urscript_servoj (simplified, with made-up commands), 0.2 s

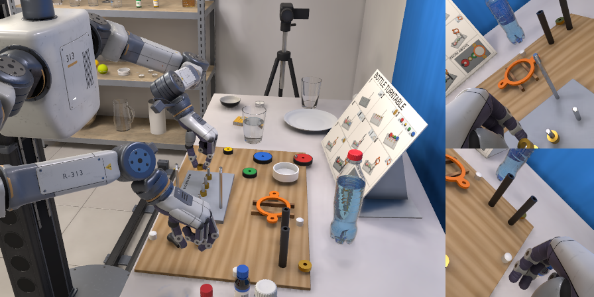R joints 55 80 -70 127 49 -55 49, 470 -310 102, 0 0 -100, 99 14 0, 22, tips 15 29 124, 24 66 125, 6 66 125, -10 40 66, -21 39 60. L joints 59 33 -80 130 30 -88 83, 426 17 98, -3 -14 -99, -99 17 0, 4, tips 15 -33 124, 16 -59 125, 6 -45 63, -10 -42 56, -22 -42 51. Torso joints 646. Camera 632 -1004 689, -13 88 -46, 99 14 0
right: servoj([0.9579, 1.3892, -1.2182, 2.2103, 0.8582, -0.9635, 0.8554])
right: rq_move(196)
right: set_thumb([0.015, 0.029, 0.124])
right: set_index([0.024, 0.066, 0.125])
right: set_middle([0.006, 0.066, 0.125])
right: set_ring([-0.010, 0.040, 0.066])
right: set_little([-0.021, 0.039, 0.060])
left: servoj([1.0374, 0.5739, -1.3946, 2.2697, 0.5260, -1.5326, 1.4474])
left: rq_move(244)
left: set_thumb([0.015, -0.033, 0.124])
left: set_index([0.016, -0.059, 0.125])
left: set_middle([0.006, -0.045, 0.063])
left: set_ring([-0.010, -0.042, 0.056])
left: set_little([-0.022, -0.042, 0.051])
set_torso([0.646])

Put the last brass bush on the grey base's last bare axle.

right: servoj([0.9572, 1.3893, -1.2185, 2.2109, 0.8568, -0.9621, 0.8567])
right: set_thumb([0.016, 0.029, 0.124])
right: set_little([-0.021, 0.039, 0.059])
left: servoj([1.0670, 0.4146, -1.4070, 2.1667, 0.5298, -1.5714, 1.4540])
left: rq_move(255)
left: set_thumb([0.017, -0.047, 0.120])
left: set_index([0.019, -0.046, 0.121])
